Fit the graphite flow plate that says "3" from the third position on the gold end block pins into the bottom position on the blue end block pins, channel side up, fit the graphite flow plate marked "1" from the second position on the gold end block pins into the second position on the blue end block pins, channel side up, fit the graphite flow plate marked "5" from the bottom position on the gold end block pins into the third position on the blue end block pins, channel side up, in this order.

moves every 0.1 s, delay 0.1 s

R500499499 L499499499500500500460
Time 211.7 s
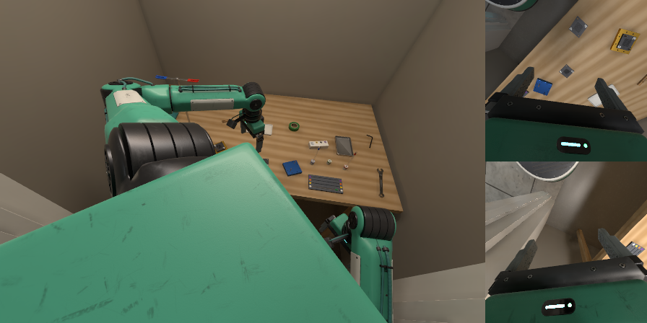C554 R571669289499600500452500588110e558647203 L508658390501600500452500588110e419589365

L497499500500500500460
L494498503500500501462
L488498509499500502500
R499499498 L481499516499501502500
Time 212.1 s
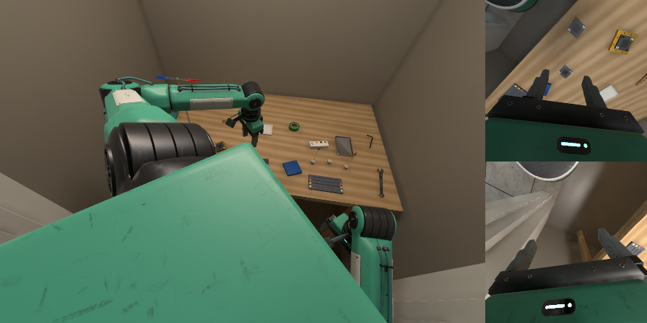C554 R571669289499600500452500588110e558647203 L506658392499600500452500588059e418588364

L474502522498501503500
L469505526498501504500
L466511528498501505500
L466519528498501505500
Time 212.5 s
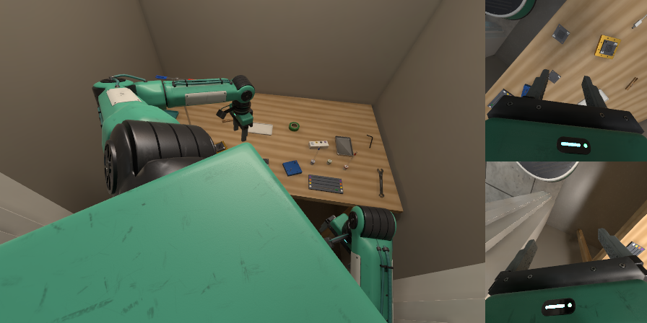C554 R571669289499600500452500588110e559647203 L493661403494600496453500588059e416586363

L466526529498500505500
L467532529498500504500
L466534528498501504500
L466535528499501505500
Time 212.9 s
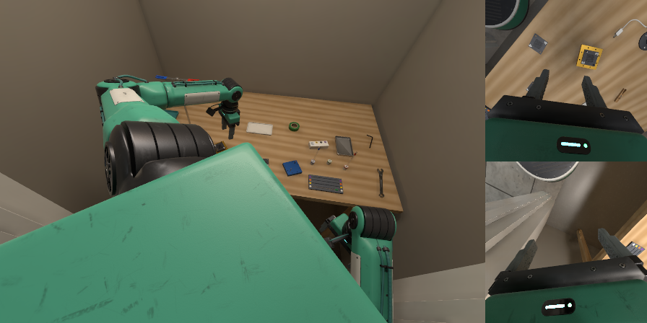C554 R571669289499600500452500588110e559647203 L479674416487599492454501589059e418588364

L469535526499501505500
L473535523499501504500
L479534518499501504500
L486535510499501504500
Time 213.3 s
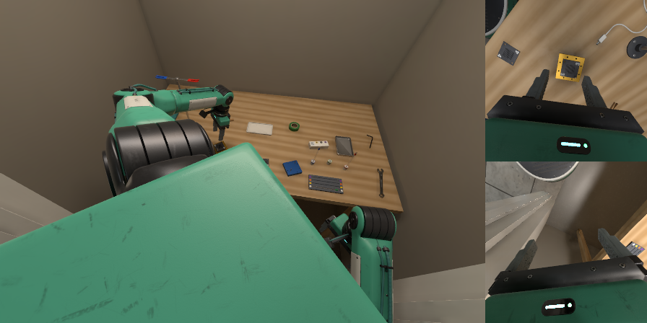C554 R571669289499600500452500588110e559647203 L467690427481598490455501589059e426597365

L493533504499501504500
L498529500
L501521499
L500513498
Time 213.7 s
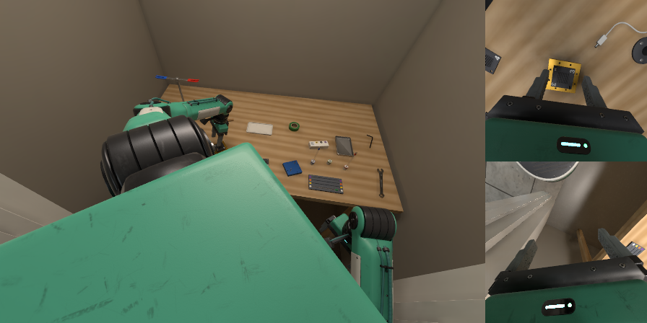C554 R571669289499600500452500588110e558647203 L465703428477597488456501590059e435606364

L500506498
hold
hold
hold
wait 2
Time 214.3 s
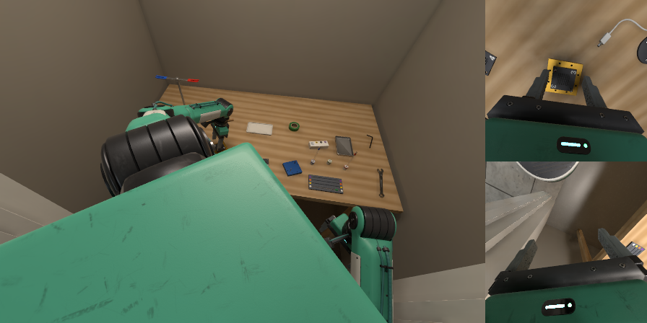C554 R571669289499600500452500588110e558647203 L466705428477597489456500590059e436608363

hold
L499498498
L498497498
L499497498
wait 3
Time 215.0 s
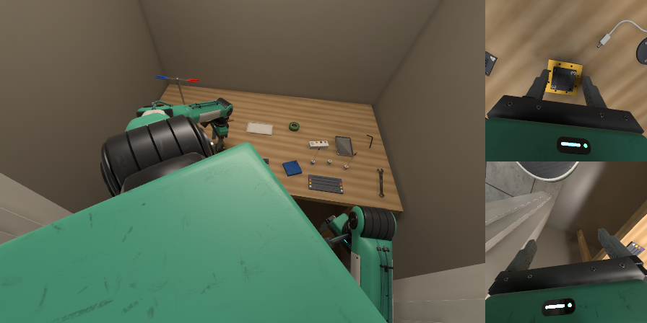C554 R571669289499600500452500588110e558647203 L465704428477597489456500590059e435607363

L500502498
L501507497500501501500
L501513498
L501517498500500500500
L500515499
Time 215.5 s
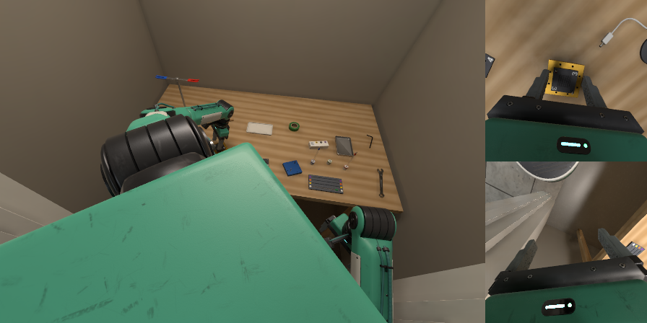C554 R571669289499600500452500588110e559647203 L466709428476597489456500590059e439611363

L499510498
hold
hold
L500498499
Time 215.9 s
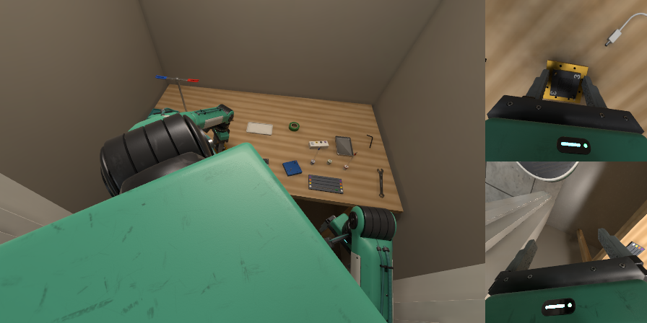C554 R571669289499600500452500588110e558647203 L466713428477597488456500590059e441613362

hold
hold
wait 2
L499499499
hold
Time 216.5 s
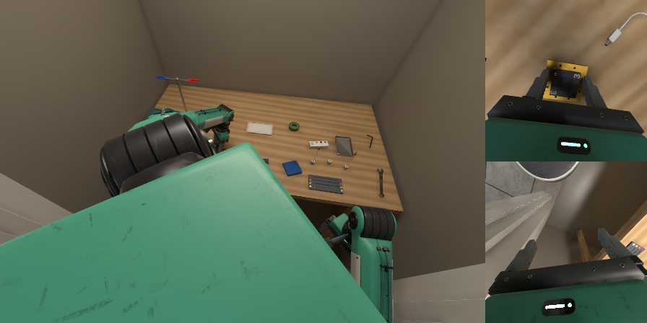C554 R571669289499600500452500588110e558647203 L466713428477597489456500590059e441613362

hold
L500498498500500500478
hold
hold
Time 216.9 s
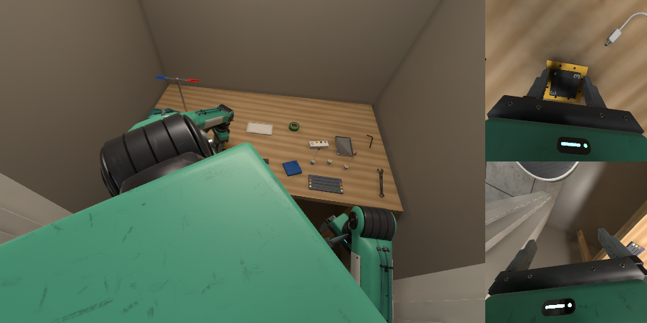C554 R571669289499600500452500588110e558647203 L466713428477597488456500590049e441613362

hold
hold
L499496499
L499492499
L499486498
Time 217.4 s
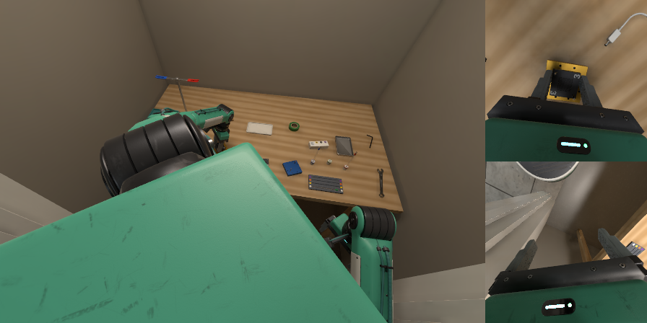C554 R571669289499600500452500588110e558647203 L466712428477597489456500590049e440612362

L500483498
L500485499
L500490499
L499494499
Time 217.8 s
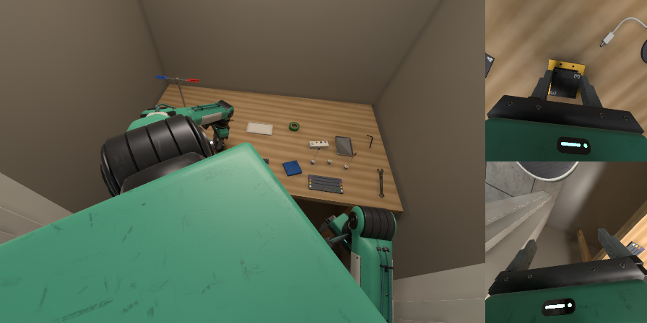C554 R571669289499600500452500588110e559647203 L466706428477597489456500590049e437609363

hold
hold
hold
L506493496
L514488493500501500500
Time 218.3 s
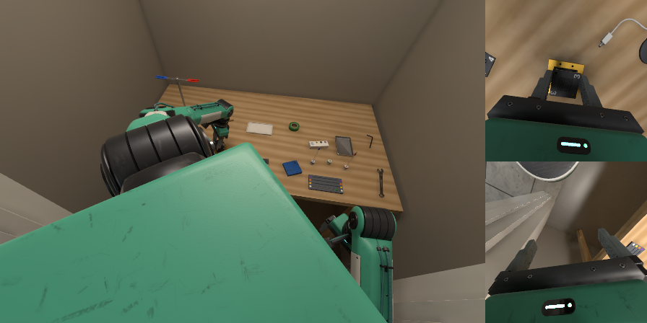C554 R571669289499600500452500588110e558647203 L466706428477597488456500590049e436608363

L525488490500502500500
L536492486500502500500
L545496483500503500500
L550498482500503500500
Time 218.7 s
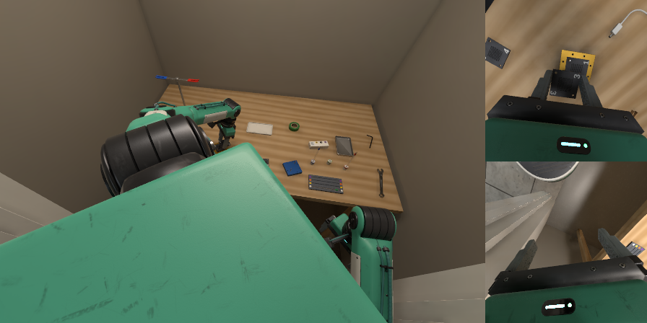C554 R571669289499600500452500588110e559647203 L479702423476597489459500591049e439610363

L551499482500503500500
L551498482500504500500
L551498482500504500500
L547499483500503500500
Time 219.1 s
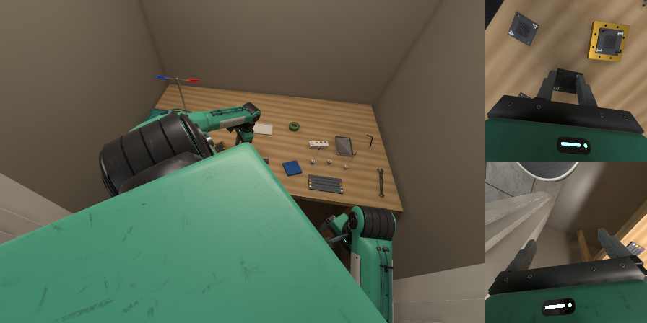C554 R571669289499600499452500588110e558647203 L500702416475596490464500593037e450616363

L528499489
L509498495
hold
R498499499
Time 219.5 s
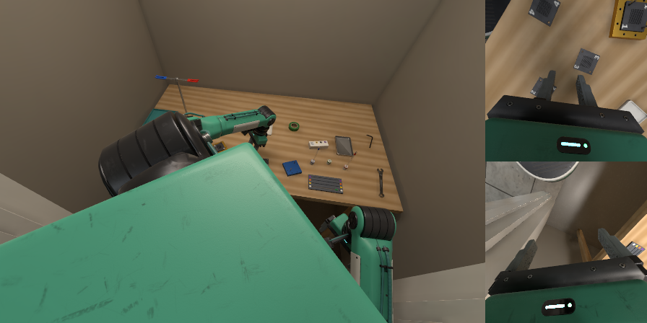C554 R571669289499600499452500588110e558647203 L510702412475596491465500594037e455618363

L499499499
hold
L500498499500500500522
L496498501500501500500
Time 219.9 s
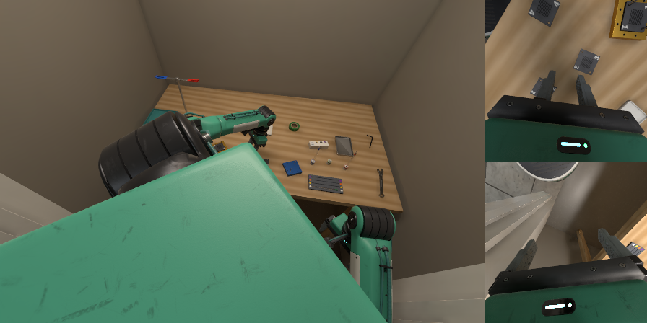C554 R571669289499600500452500588110e558647203 L510702413475596491465500594037e455618363

L490498504500503500500
L481500509500507500500
L472501513501510499500
L471506514501510499500
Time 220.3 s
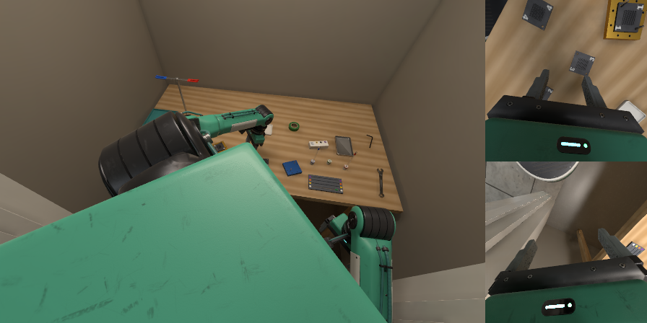C554 R571669289499600500452500588110e558647203 L505702416475596493472500596059e451615364

L475511512500509500500
L485511507500506500500
L494508503
L498504500
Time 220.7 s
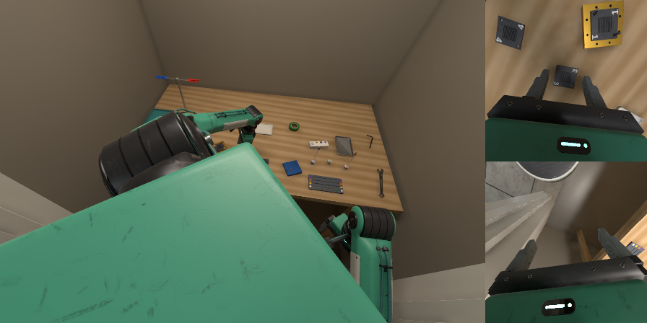C554 R571669289499600500452500588110e558647203 L496707421475597495483500599059e450615363

hold
L499498498500501500500
hold
L500499499
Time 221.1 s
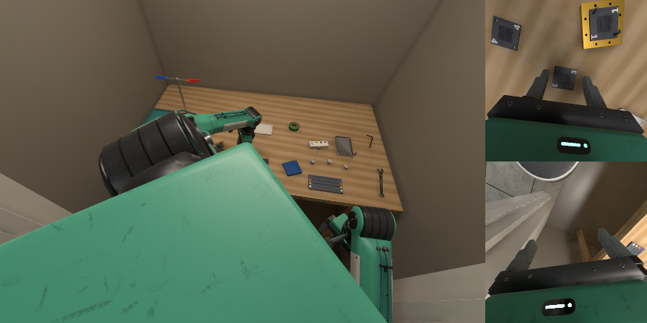C554 R571669289499600500452500588110e558647203 L496708421474597496484500599059e449615363

hold
hold
hold
L499500498
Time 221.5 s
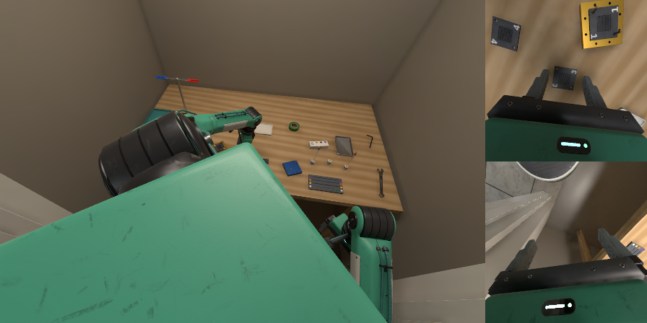C554 R571669289499600500452500588110e558647203 L496708421474597496484500599059e450615363

L499504499
L499510499
L500514499
L500517498
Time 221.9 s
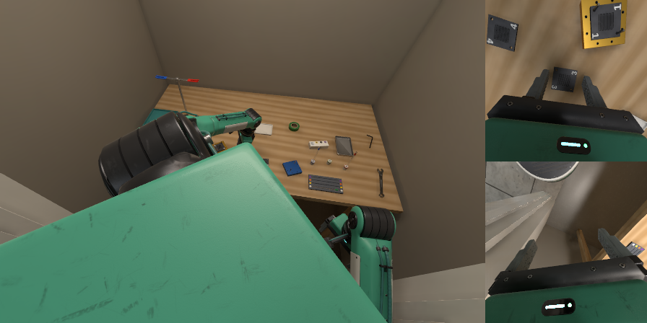C554 R571669289499600500452500588110e558647203 L496712421474597495484500599059e452617362

L500516498501500500500
L499511499
L499506498
L499502499
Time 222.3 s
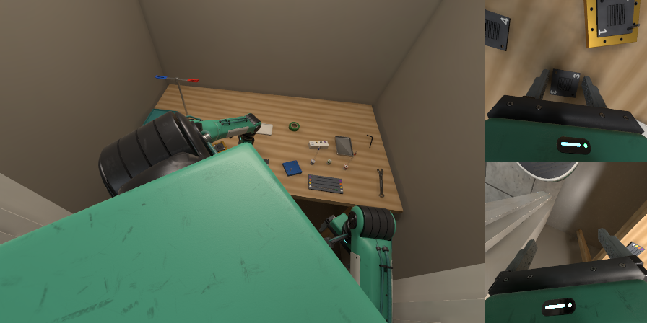C554 R571669289499600500452500588110e558647203 L496718421474597496484500599059e456620361

hold
hold
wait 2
L500498498500500500478
hold
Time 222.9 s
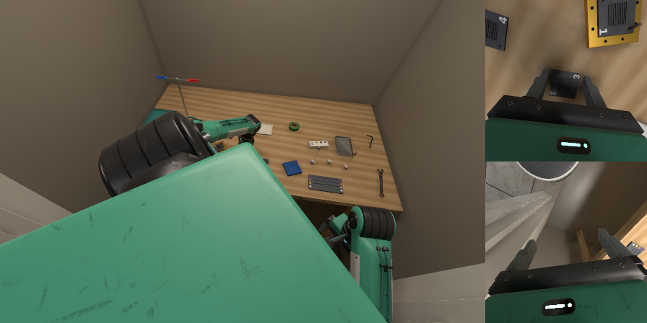C554 R571669289499600500452500588110e558647203 L496718421474597496484500599059e456620361

hold
L499499499
L499496499
L500490499
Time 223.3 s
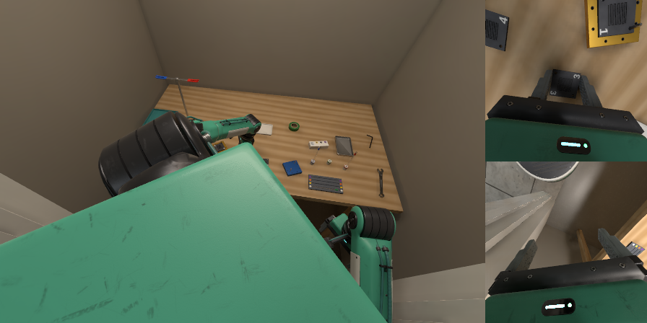C554 R571669289499600500452500588110e558647203 L496718421474597496484500599049e455620361

L500481499
L499471499
L499469498
L499476498
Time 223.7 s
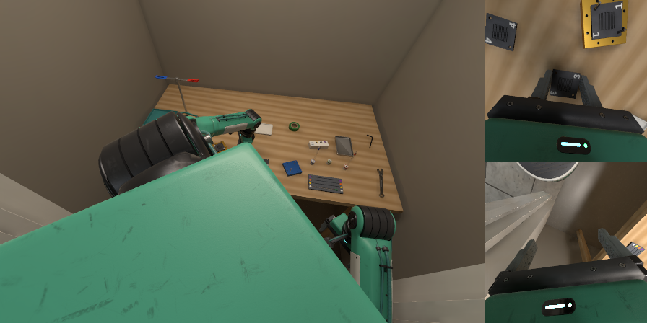C554 R571669289499600500452500588110e558647203 L496708421474597496484499599049e449615363

L500486498
L500494499
hold
hold
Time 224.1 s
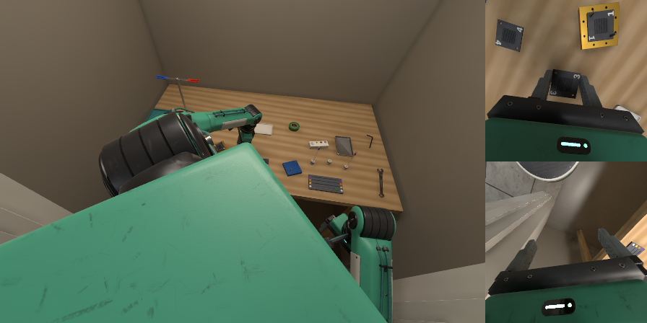C554 R571669289499600499452500588110e558647203 L496704421474597496484500599049e448614364

hold
L506494496
L514491493500499500500
L527493488
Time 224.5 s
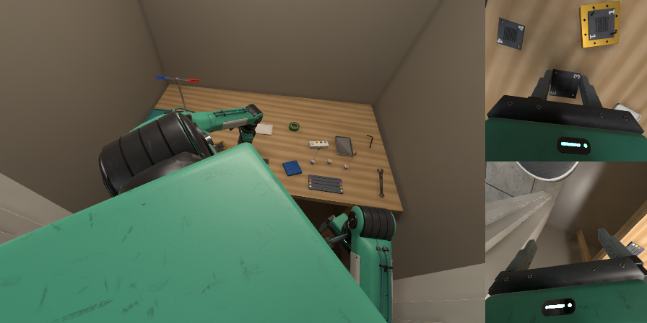C554 R571669289499600500452500588110e558647203 L499703420475597496483500599049e449614364

L539497483500499500500
L548498480500498500500
L551498480
L552498479500498500500
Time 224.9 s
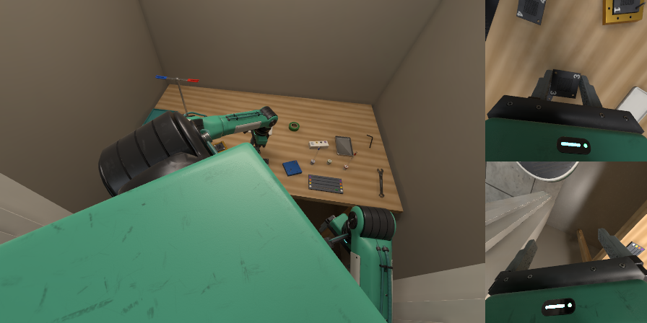C554 R571669289499600499452500588110e558647203 L518702412474597495481500598049e460619363

L551498479
L551498479501498500500
L552499478501498501500
L552499478
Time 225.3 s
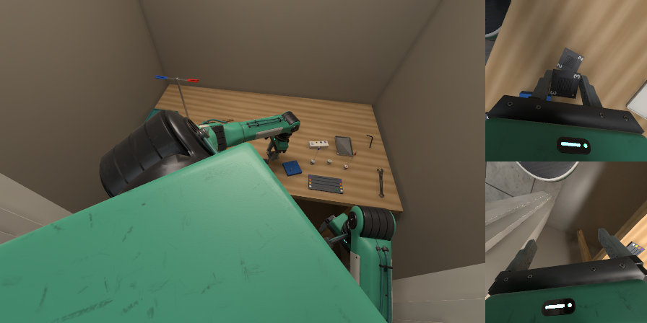C554 R571669289499600499452500588110e558647203 L540702404474596495478499598049e478623360

L550499479500499500500
L542502483500498500500
L532505486
L519507491
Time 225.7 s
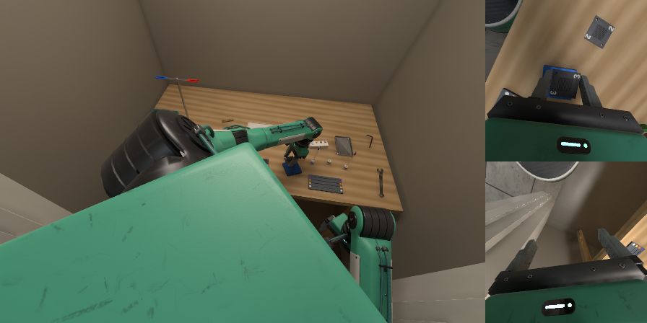C554 R571669289499600500452500588110e557647203 L558704396473596494476500597049e494624355

L508507495
hold
L500500498
hold
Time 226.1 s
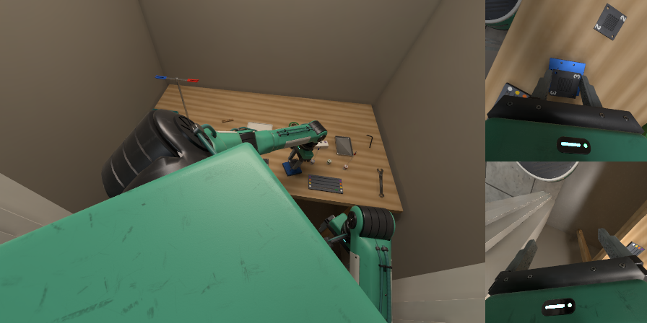C554 R571669289499600499452500588110e558647203 L560706395474596494476500597049e498624354

hold
hold
L497500499500499500500
L496501500
L496501500
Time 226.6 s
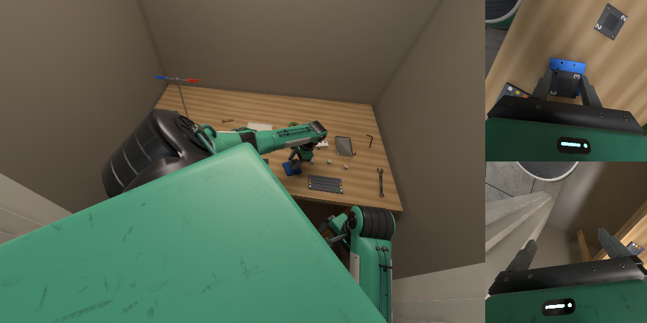C554 R571669289499600500452500588110e558647203 L560707396474596494475500597049e497625354

L498501499
hold
hold
hold
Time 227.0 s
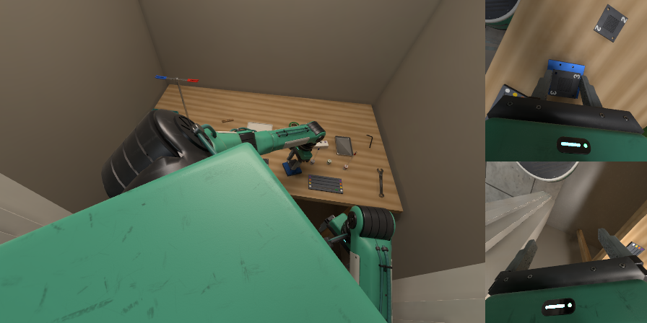C554 R571669289499600500452500588110e558647203 L559707396474596493475500597049e497625354

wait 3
L500499499
L500500499
L500501498
L499502498
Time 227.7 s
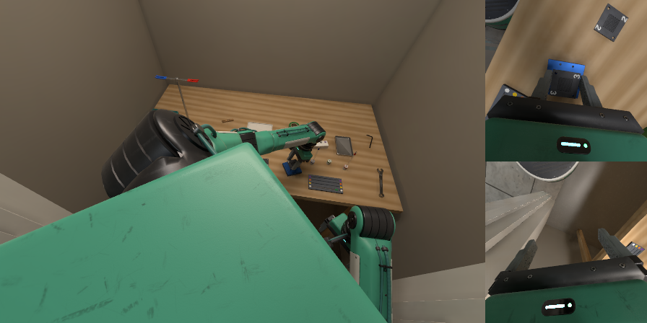C554 R571669289499600500452500588110e558647203 L560708396474596493475500597049e498625354

L499502498
L499504499
L500505499
L500508499
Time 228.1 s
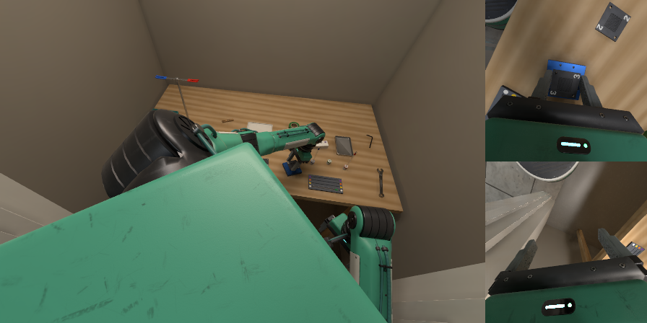C554 R571669289499600499452500588110e558647203 L559710396474596493475500597049e499625353

L499509499
L499508499
L500505498
L500501498
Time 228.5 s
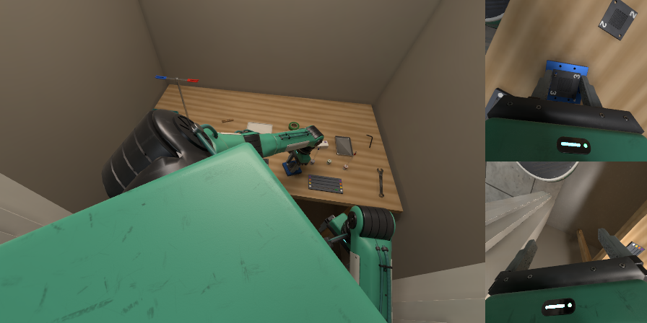C554 R571669289499600500452500588110e558647203 L559714396473596493475500597049e502625352

hold
hold
hold
L499498499500500500511
hold
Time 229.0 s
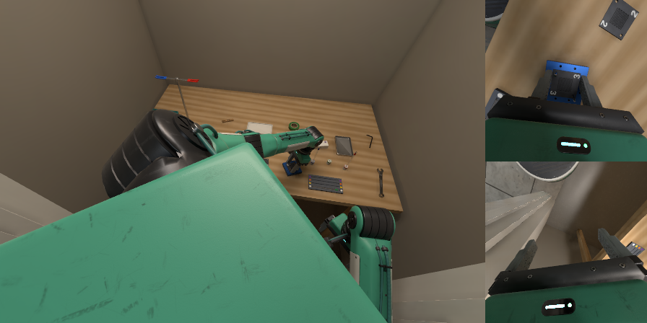C554 R571669289499600500452500588110e558647203 L559714396473596493475500597060e502625352

hold
hold
L500497498
L500493498
L499486499
